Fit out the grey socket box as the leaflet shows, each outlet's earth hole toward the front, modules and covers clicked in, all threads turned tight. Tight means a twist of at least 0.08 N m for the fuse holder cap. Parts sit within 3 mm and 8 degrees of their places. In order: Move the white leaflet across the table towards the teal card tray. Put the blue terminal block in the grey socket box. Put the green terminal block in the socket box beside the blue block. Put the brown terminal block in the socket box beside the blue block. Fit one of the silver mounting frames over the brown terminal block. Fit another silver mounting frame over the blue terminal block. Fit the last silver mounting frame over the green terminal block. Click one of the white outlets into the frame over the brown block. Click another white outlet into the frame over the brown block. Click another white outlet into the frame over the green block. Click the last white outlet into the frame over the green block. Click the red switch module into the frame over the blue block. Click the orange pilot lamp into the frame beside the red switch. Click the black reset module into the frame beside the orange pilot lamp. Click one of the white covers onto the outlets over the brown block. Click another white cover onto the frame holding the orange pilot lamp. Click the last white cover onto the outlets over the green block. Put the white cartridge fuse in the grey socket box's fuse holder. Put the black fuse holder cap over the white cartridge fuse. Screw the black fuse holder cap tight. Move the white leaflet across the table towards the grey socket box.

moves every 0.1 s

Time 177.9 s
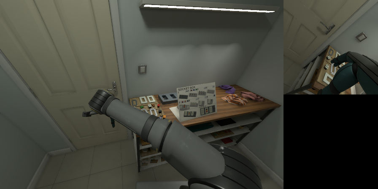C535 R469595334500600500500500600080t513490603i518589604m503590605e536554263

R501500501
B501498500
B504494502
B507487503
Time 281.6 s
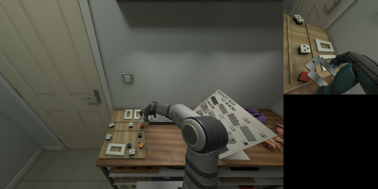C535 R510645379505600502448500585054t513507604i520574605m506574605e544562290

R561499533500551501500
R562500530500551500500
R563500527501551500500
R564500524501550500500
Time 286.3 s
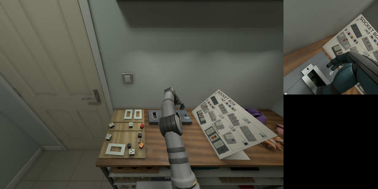C535 R576641400499600503599500516048t513509605i520571606m506569605e534589316

R453491513501459501500t499504500i500497500m500495500
R444496511502453501500t500501500m500499500
R436498507502451501500t500506500i500498500m500496500
R431500501502450501500t500501500m500499500
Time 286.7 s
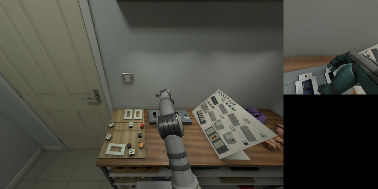C535 R557640403497600503577500564042t513512605i520568606m506566605e529578308

R428500494502450502500t500504500m500497500
R426499487501450503500t500499500m499500500
R425499479501450503500m500501500
R426499471501450503500t500499500m500501500
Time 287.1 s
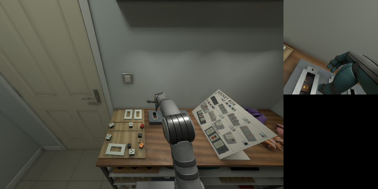C535 R532640399493600502528500596041t513512605i520566606m505566605e531569299

R427499462500450503500
R430499455500450503500
R434498447499450503500
R439499441499450503500
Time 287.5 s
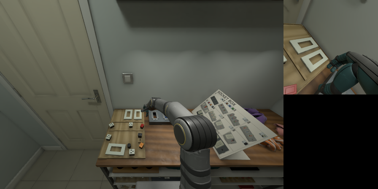C535 R508640383492600498470500595041t513512605i520566606m505566605e539562291

R445498435498450503500
R451499430498451503500
R459501425497451502500
R466505421497451502500
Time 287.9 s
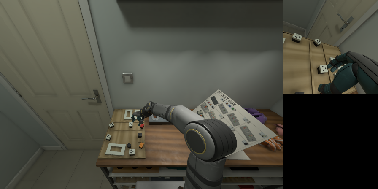C535 R491640359494599492423500564041t513512605i520566606m505566605e544559285

R475514418496450502500
R483524418496451502500
R492535426496456502500
R498539438497464501500
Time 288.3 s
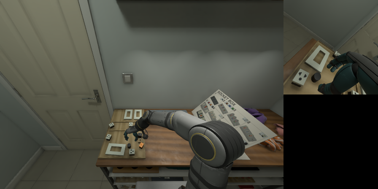C535 R486647335498599488402501520041t513512605i520566606m505566605e546558282

R501535458497475501500
R502525475498485501500
R501513489
hold
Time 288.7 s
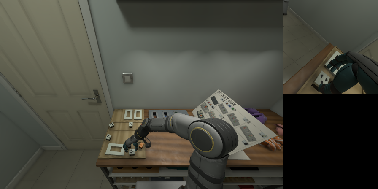C535 R486657323501599486400500496041t513512605i520566606m505566605e548560287

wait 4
R501500501
R501500502
hold
hold
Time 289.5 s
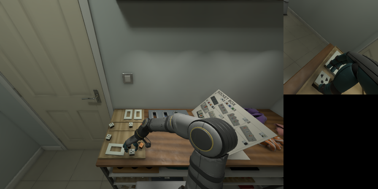C535 R486657324500599485400500496041t513512605i520566606m505566605e548561287

hold
R502504500
R503509500
R502513500
R501514500499500499500
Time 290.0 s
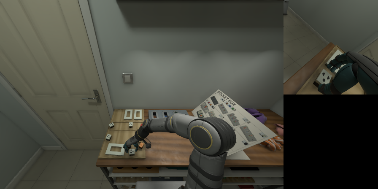C535 R487659324500599485400500496041t513512605i520566606m505566605e549562289

R501510500
hold
R501501500
hold
hold
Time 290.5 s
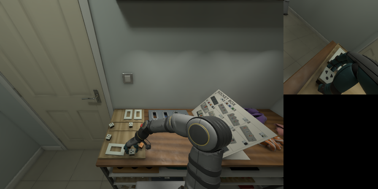C535 R487662324501599484400501496041t513512605i520566606m505566605e549563291

Rt500505500i500495500m500495500
hold
Rt500505500i500494500m500495500
Rt500504500i500493500m500495500
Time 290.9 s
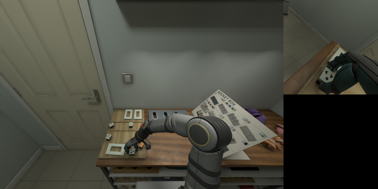C535 R487662323501599484400501496032t513516605i520561606m505561605e549563291

Rt500499500i500496500m500495500
R501499501t500503499i500498499m500499499
R503494505500502500500t501510498i499497499m500498499
R506485511500506500500t501516496i499495498m500496498
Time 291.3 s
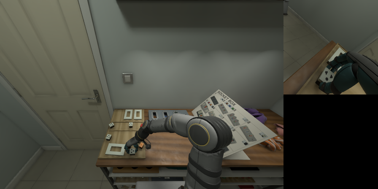C535 R487662324501599484400501497031t513516604i520560606m505560605e549563291

R515471525500514500500t501515497i499494498
R524460541500524500500i499492498m500494498
R534459558500533500500
R540465569500540501500
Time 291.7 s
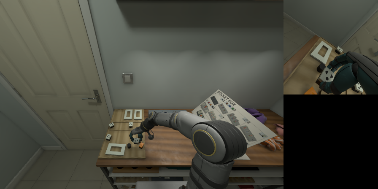C535 R495649339497599485403501526029t513518604i520560605m506560605e549559284

R543478575501544501500
R545489577501545500500
R545497577500545500500
R545500578500545500500
